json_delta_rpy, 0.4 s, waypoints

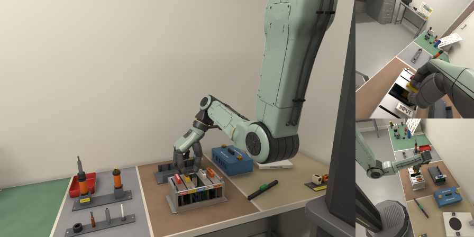R 449 61 930, -6 -7 -100, 11 99 -8, 21, tips 20 36 148, 30 76 150, 8 76 150, -13 48 80. Base. Camera -241 388 1340, 89 -37 -26, -39 -92 -5

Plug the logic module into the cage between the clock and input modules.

{"arm": {"position": {"x": 41.0, "y": -27.2, "z": 26.0}, "rotation": {"roll": -0.2, "pitch": 0.0, "yaw": -0.2}, "grip": 0.21, "thumb": {"thumb_x": 0.1, "thumb_y": -0.1, "thumb_z": 0.0}, "index": {"index_x": 0.6, "index_y": 3.1, "index_z": 0.1}, "middle": {"middle_x": 0.0, "middle_y": 2.6, "middle_z": 0.6}, "ring": {"ring_x": 0.0, "ring_y": 0.1, "ring_z": -0.2}}, "base": {"forward": 0.1, "left": 0.0, "turn_left": 0.0}}
